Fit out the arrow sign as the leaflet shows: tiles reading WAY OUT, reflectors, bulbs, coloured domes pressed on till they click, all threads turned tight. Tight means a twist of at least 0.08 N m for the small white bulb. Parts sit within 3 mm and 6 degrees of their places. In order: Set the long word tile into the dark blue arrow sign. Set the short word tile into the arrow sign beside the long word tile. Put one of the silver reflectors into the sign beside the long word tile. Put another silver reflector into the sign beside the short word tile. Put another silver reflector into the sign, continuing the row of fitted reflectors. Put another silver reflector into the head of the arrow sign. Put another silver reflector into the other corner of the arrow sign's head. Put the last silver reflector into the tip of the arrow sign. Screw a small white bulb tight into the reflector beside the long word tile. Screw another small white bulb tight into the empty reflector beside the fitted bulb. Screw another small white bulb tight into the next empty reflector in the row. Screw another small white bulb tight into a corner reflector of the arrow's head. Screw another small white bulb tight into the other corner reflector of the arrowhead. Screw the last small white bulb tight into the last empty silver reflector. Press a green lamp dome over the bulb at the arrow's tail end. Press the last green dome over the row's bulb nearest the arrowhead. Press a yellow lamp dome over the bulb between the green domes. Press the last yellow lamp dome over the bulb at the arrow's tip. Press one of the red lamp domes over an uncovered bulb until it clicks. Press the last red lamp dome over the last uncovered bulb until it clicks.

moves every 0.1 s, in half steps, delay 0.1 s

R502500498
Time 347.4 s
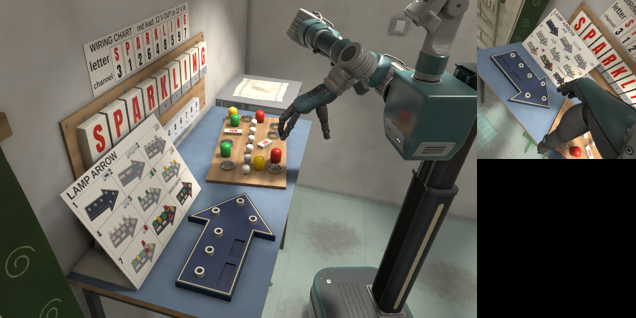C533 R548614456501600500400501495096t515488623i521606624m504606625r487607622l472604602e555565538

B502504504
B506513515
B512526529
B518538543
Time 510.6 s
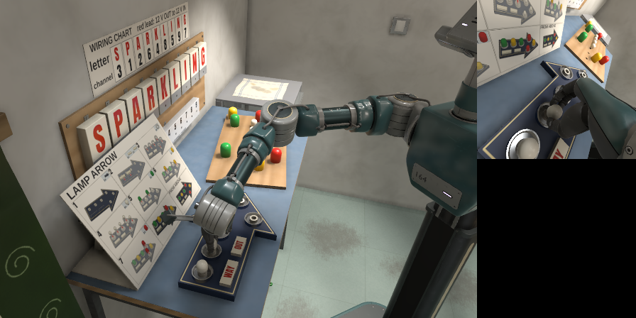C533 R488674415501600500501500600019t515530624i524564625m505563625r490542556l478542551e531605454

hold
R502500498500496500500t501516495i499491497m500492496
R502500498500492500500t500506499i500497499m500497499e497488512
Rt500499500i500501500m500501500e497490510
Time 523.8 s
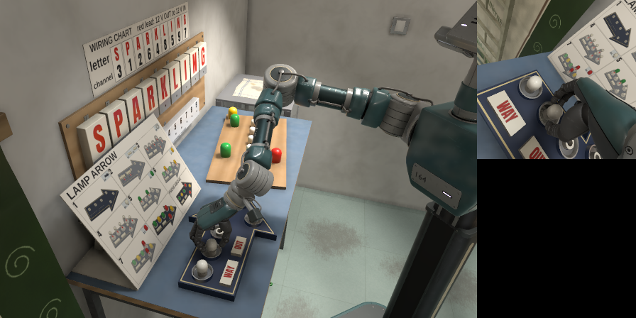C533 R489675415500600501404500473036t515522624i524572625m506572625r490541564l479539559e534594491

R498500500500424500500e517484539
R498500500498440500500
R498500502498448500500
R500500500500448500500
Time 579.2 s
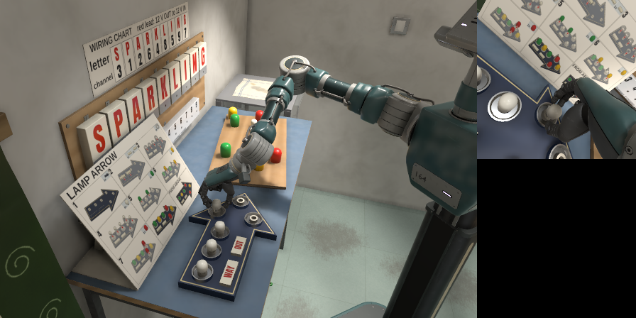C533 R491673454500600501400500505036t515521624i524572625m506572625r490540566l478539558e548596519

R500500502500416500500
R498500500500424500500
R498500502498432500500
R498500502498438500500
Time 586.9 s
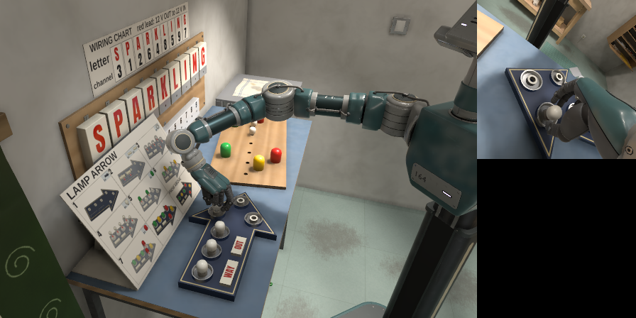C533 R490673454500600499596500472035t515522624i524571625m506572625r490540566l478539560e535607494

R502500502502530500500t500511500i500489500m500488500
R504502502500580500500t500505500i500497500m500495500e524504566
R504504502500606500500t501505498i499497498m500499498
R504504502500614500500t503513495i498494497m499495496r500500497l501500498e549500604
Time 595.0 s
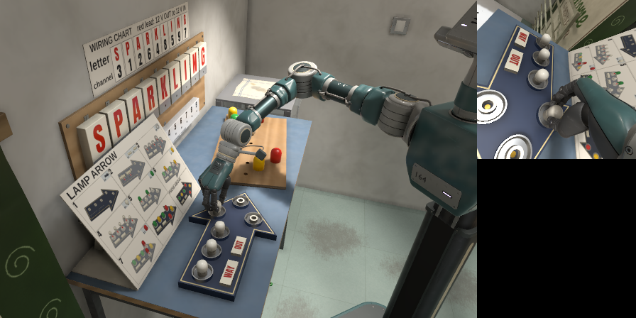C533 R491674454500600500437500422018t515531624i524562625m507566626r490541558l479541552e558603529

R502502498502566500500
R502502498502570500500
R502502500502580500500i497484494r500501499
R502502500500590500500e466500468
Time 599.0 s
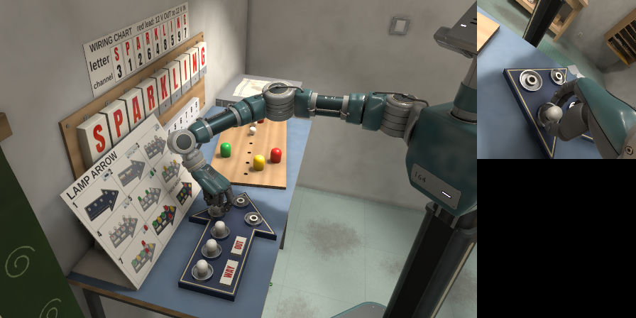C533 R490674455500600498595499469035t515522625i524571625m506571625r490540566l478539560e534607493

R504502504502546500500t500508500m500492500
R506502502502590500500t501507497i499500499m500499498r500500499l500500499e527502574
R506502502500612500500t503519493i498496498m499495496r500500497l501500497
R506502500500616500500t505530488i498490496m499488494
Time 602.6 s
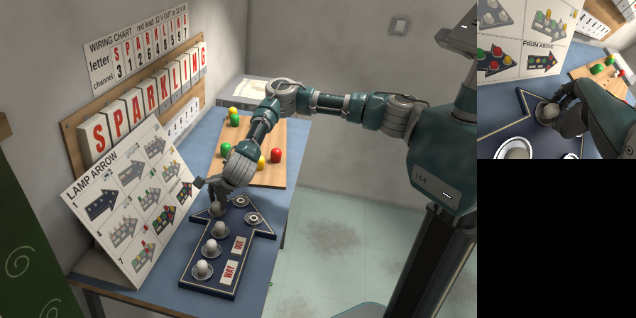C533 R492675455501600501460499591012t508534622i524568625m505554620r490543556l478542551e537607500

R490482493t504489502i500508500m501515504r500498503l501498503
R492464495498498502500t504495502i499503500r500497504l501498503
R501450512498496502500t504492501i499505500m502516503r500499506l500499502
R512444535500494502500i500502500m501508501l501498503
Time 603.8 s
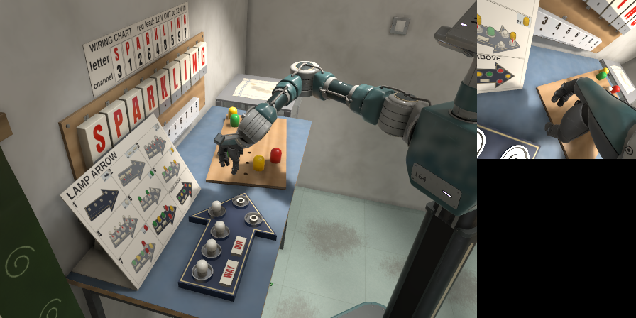C533 R500662490500600500448500585040t515520624i524574625m506574625r490540566l479538559e561603532

R527500606500490500500
R527502606502490500500
R529502606502490500500e607506541
R529502606500492500500e602510533
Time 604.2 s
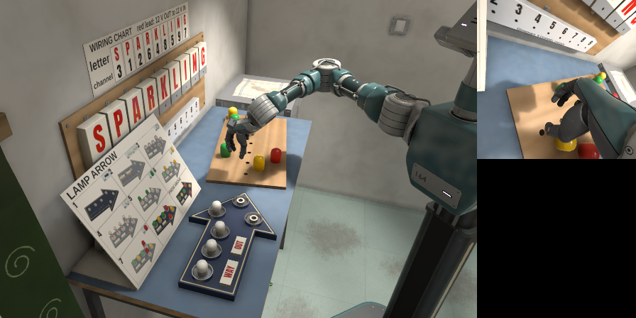C533 R506662513500600500441500581040t515520624i524574625m506574625r490540566l478539559e582604545

R527500606500492500500e595508524
R525500606500490500500e591506518
R527500606502490502500
R527502606502490502500
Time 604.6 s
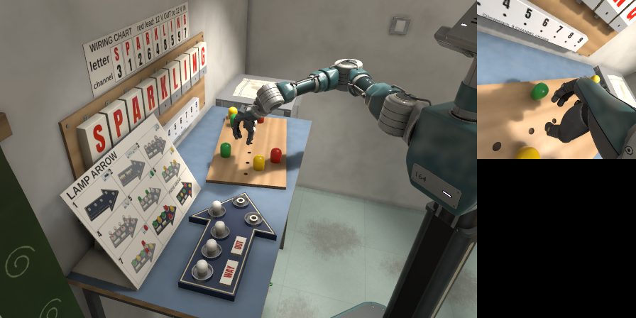C533 R512662536501600499436501577040t515520624i524574625m506574625r490540566l478539559e602605550

R527502604500490500500
R525502604500490500500
R527502606502490500500e542508499
R527504604502490500500
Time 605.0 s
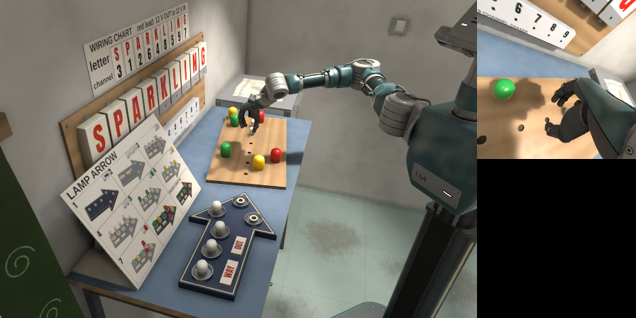C533 R517662559500600499430501572040t515520624i524574625m506574625r490540566l478539559e617605551

R524512590500492502500
R517518571500492502500
R511516541502494500500
hold
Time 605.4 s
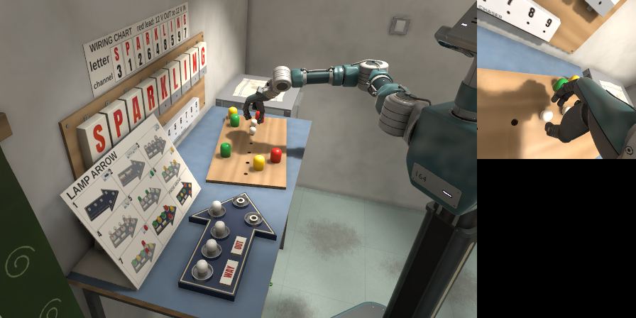C533 R523665579500600499426500567040t515520624i524574625m506574625r490540566l478539559e623606551

hold
hold
hold
hold
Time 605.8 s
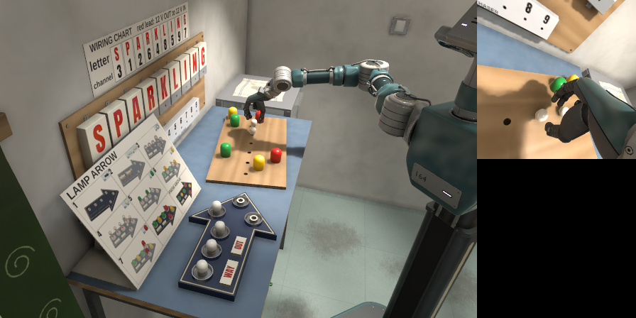C533 R523665581500600500425500566040t515520624i524574625m506574625r490540566l478539559e623605551

hold
R496502494
R494502494
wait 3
R500528494
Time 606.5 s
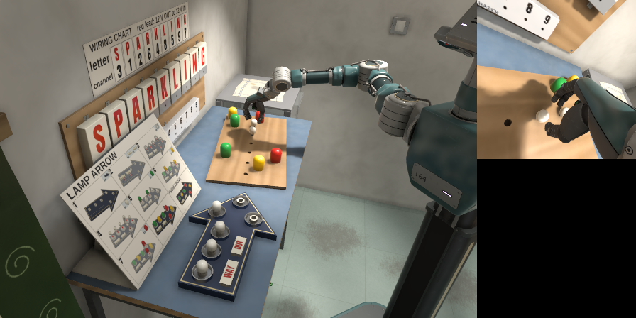C533 R523666580500600500425500566040t515520624i524574625m506574625r490540566l478539559e623606551

R498552494
R498556496e480520501
R498544496t500502500i500497500m500498500e480518501
R500530496t500508500i500492500m500492500
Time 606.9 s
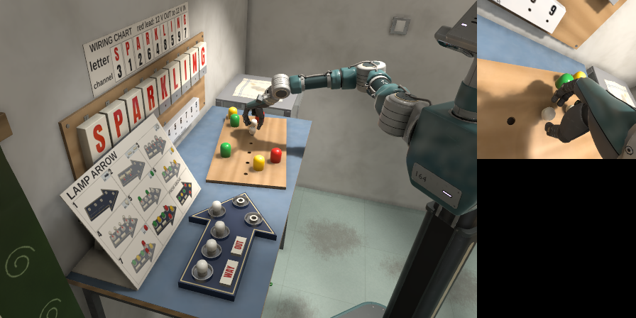C533 R522674580500600500425500566040t515520624i524574625m506574625r490540566l478539559e622607551

R500518496t500511500i500488500m500489500
R500510496t500511500i500488500m500488500
Rt500509500i500495500m500495500
Rt501503499i499499499m500499499
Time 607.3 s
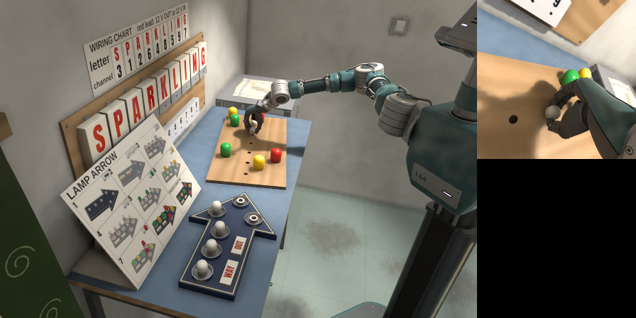C533 R522678580500600500425500566021t515528625i524564626m507564626r490540566l478539559e621608551

Rt502511496i498495498m499496497r500500498l501501498
Rt502519493i498491497m499492496r500500497
Rt502520493i499490496m499491496r500500497l501500497
Ri499488496m500490496r500500497l500500498
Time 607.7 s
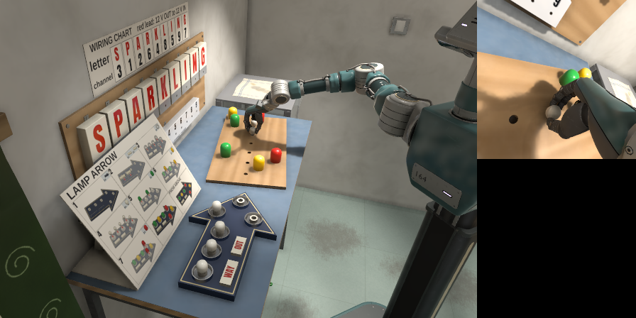C533 R522678580500600500425500566019t515530624i523564626m506564625r490540564l479540558e621608551

R500500496t502519494r500500497l500500498
R500496496r500500497l500500498
R500490496r500500497l500501498
R500482494
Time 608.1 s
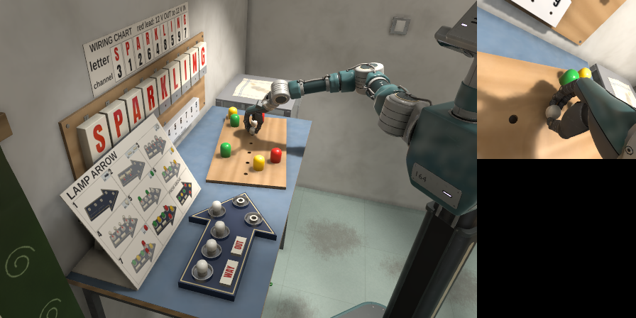C533 R523678580500600500425500566019t515530624i525563625m506564625r490540560l479540555e621608551

R500472494500496500500r500501497l500501498
R499450490500480500500
R499432482500462500500
R499428452500448500500r500501499l500501499e514494499
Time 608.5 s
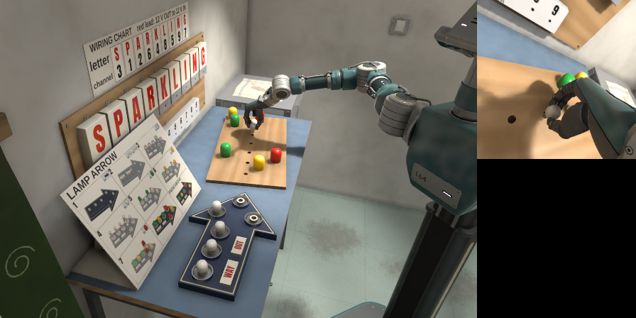C533 R523672580500600500421500561019t515530624i525563625m506564625r490541557l478541552e623606551

R497438420500440500500e510506499
R495462395500436500500
R496486385500434500500r499502499
R496498379500434500500
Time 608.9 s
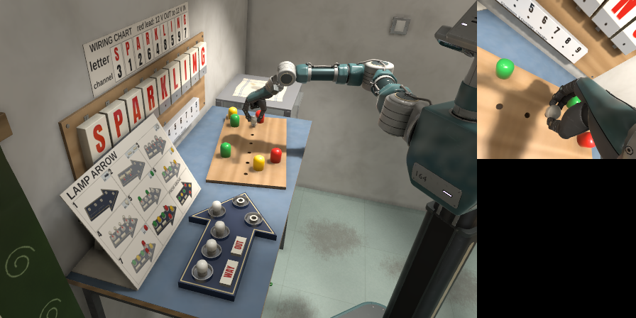C533 R522659566500600500403500525019t515530624i525563625m506564625r490542556l478542551e627605550

R494500379500434500500
R494502377500434500500e474524502
R494502377500436500500
R496502377500436500500
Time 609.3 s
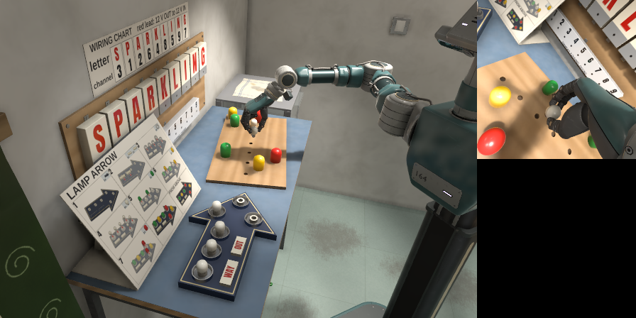C533 R521659541500600501403500477019t515530624i525563625m506564625r490543556l478542551e626607550

R496500379500434498500
R496500379500434498500e438512502
R494502379498436500500
R494502379498436500500
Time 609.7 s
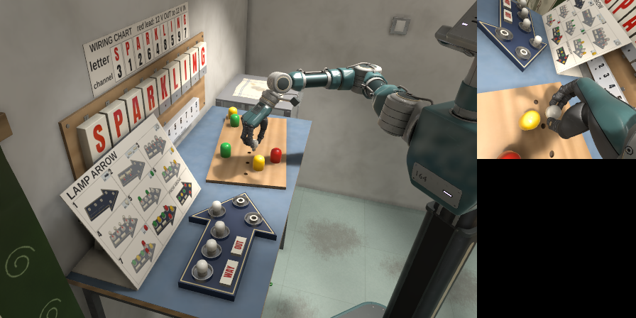C533 R520659517500600501424500435019t515530624i525563625m506564625r490543556l478542551e616609551

R496500379500436500500
R496500379500436500500
R496500379500436500500
R496502379500436498500
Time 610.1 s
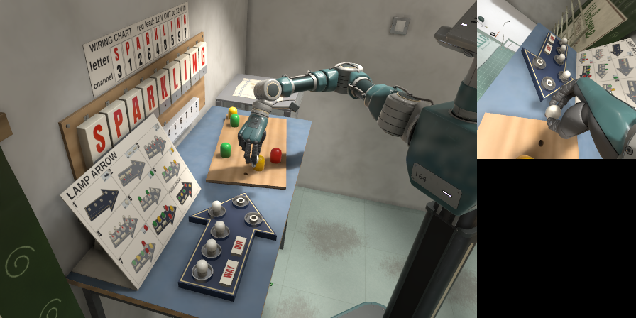C533 R519659492499600500462500408019t515530624i525563625m506564625r490543556l478542551e598608549

R496502379500436500500
R498502380500436500500
R498504382500436500500
R497518388502436500500
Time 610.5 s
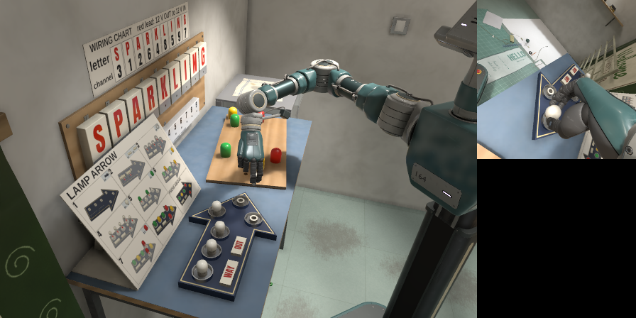C533 R518659467500600500508500400019t515530624i525563625m506564625r490543556l478542551e574603541

R497534402500436500500e401486419
R499548432500436500500e421494427
R500552464500440500500e444502440
R503536486500462500500
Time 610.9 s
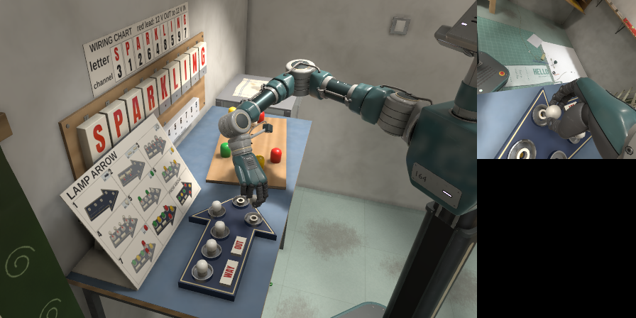C533 R517665448500600500553500415019t515530624i525563625m506564625r490543556l478542551e553600524

R500512496
hold
hold
hold
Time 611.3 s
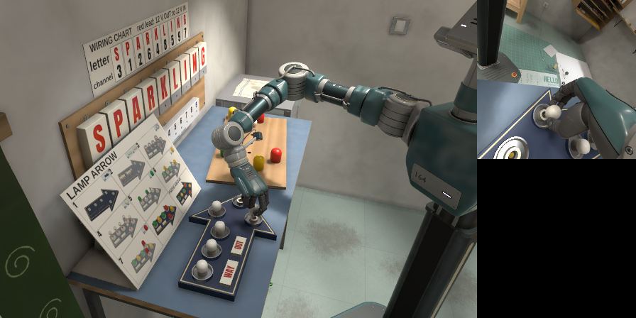C533 R517669447500600500567500425019t515530624i525563625m506564625r490543556l478542551e548601519

hold
R502500500
R504500500
hold
hold
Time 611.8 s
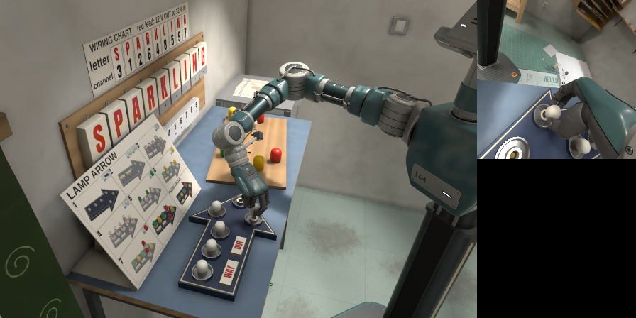C533 R518669447500600500566500425019t515530624i525563625m506564625r490543556l478542551e549601520

hold
R502506498
R502510496
R502512496
R502512498
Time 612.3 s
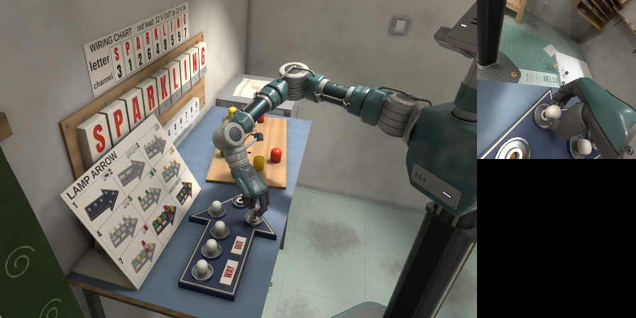C533 R518670447500600500566500425019t515530624i525563625m506564625r490543556l478542551e549601519

R502512498
R502510498
R500506498
hold
hold
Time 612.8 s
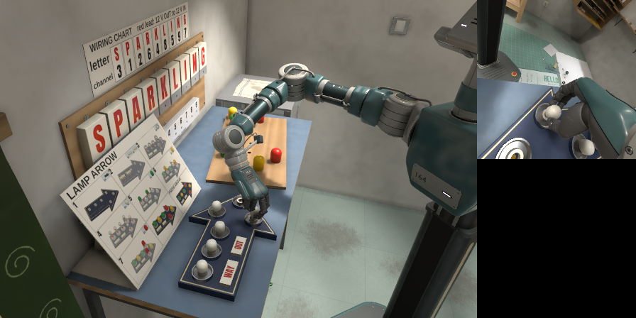C533 R518672447500600500566500425019t515530624i525563625m506564625r490543556l478542551e548602519

R502504500500502500500
R504502502500514500500
R504502502500548500500
R504504502500582500500
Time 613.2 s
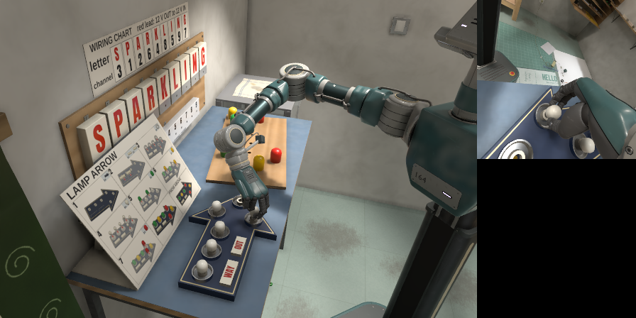C533 R518672447500600500560500420019t514530624i525563625m506564625r490543556l478542551e549602520

R504504500500600500500
R504504500500600500500
R502504500498590500500
R502504500498580500500
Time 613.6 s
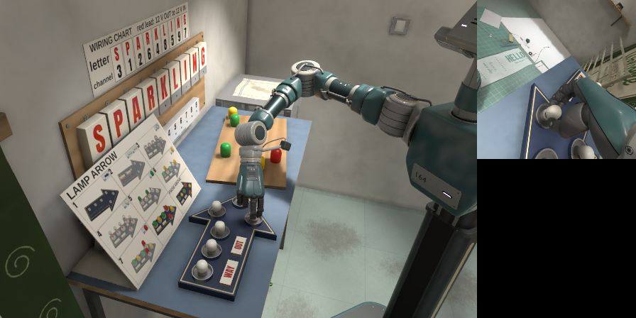C533 R518672447500600501496501400019t514530624i525563625m506564625r490543556l478542551e560603531

R504504500500574500500
R504504498500572500500
R504504498500572500500i497487496
R504504498500572498500
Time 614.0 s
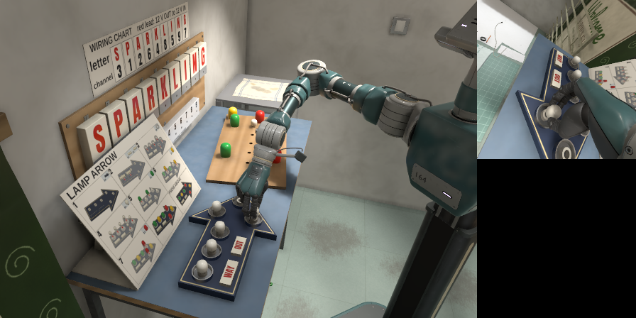C533 R518672447500600500446500416019t514531624i525564625m506564625r490543556l478542551e566604536

R504504496500574498500e492496497
R502504496498578500500
R502504496500586500500
R502504494500596500500
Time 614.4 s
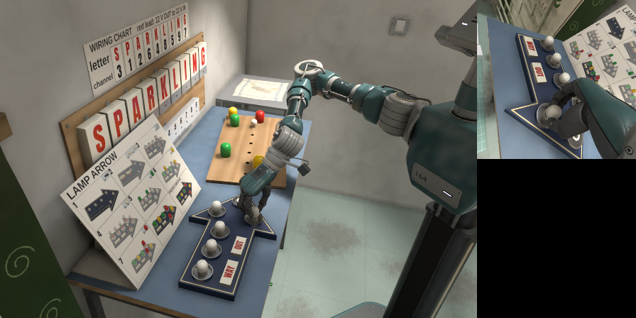C533 R518672447500600499410500456019t514531624i524564625m506564625r490543556l478542551e563603534

R500504494500602500500
R500504494500606500500e429502427
R500504494500606498500e431496417
R500504496500606498500
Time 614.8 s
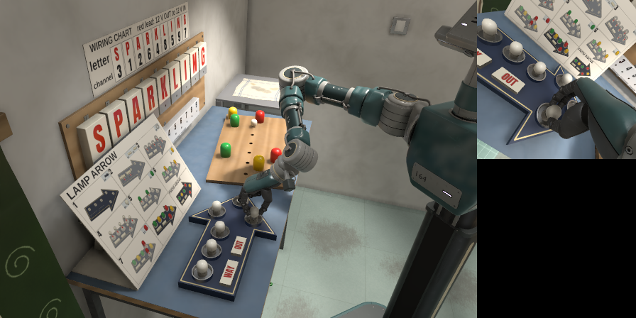C533 R518672446500600499404500528019t514530624i524563625m506564625r490543556l478542551e549604520

R500504496500606498500e455510425
R500504496502606498500t505519494m500489496
R500504496502586498500t503511497i499493498m500494498e477502454
Rt500501500i500499500m500499500
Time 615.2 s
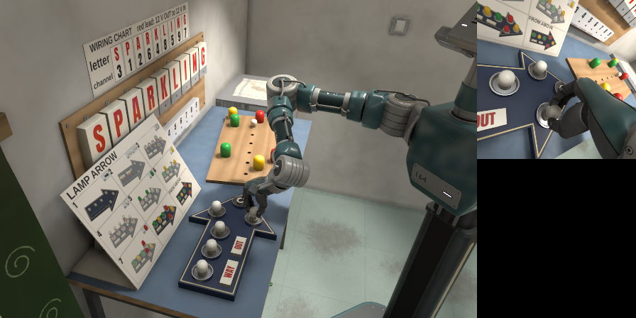C533 R518672446500600500448500586019t514530624i524563625m506564625r490543556l478542551e538605503

R500502496500508500500t500499500i500501500m500501500
Rt500499500i500502500m500502500
R502504496500478500500t500498500i500502500m500502500
R502504498500436500500t500498500i500502500m500502500
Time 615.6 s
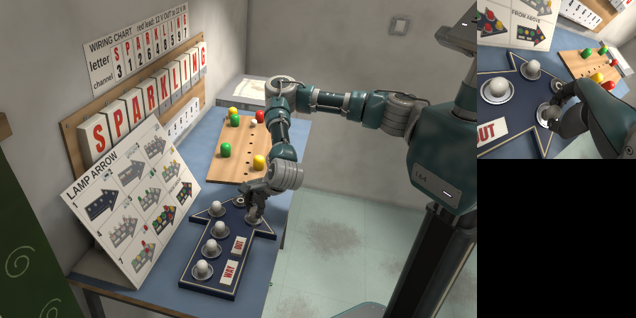C533 R518672446500600500455500590023t513528624i524566626m506567625r490543556l478542551e537605499

R502502498502402500500t501494500i499507500m500506500r500499502l500499501e539486579
R502500500502390502500m500506499r500498506l501498505
R504500498500386502500i500503500m500503500r500499504l500499503
R504500500500386500500r501497504l501499505e587498614
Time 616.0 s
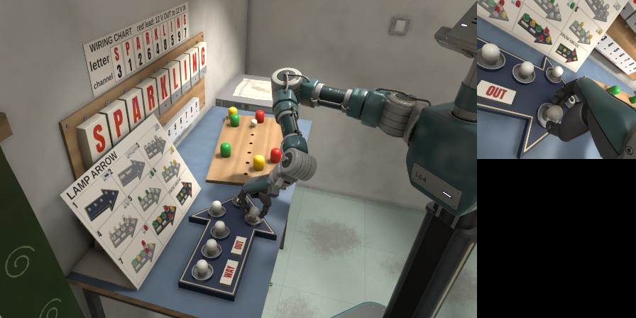C533 R518673446500600500409500541035t514523624i524572626m506573625r490541560l478540554e542603510

R504500500500390502500t501499500r501498504l501499504
R502498500500396502500
R502500500500402502500r500500502
R500500500498414500500r499500502l500500501
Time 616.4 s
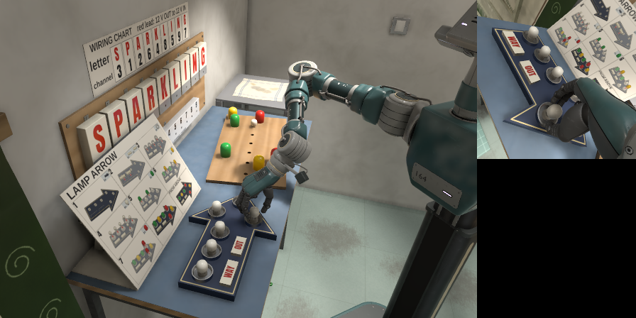C533 R519672447500600501407501464035t515522624i524572626m506572625r491539564l479539559e558603529

R498502500498424500500r499501501
R498500500498428500500r500501501
R498500498500430500500
R498500498500432500500
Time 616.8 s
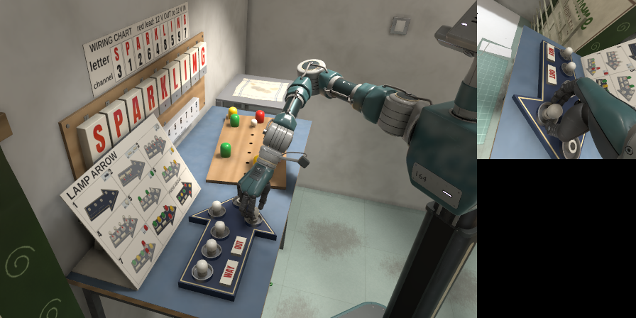C533 R519673447500600501440501420035t515522624i524572626m506572625r490540566l479539559e566603536

R498502498500432500500
R498502498500428500500
R500502496500422500500
R500500494500416500500
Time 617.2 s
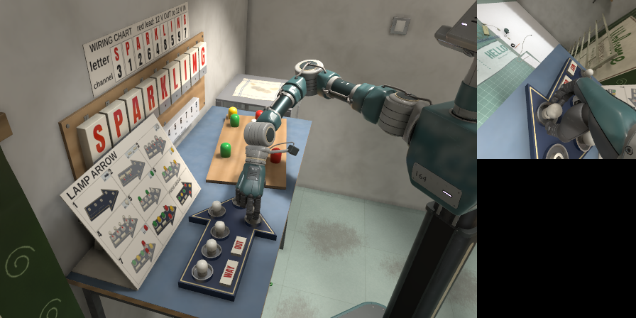C533 R518673447500600501487501401035t515522624i524572626m506572625r490540566l479539559e564603534

R500502496500406500500
R500500496500394500500e440500444
R502502496500388500500
R500500494502386500500e435498424
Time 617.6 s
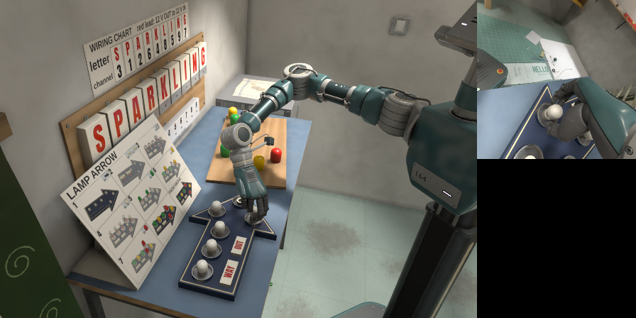C533 R518673447500600500554500416035t515522624i524572626m506572625r490540566l479539559e553603525

R500502496502386500500
R500500498502386500500e449498422
R502502498504386500500e459486423
R500500498504386502500
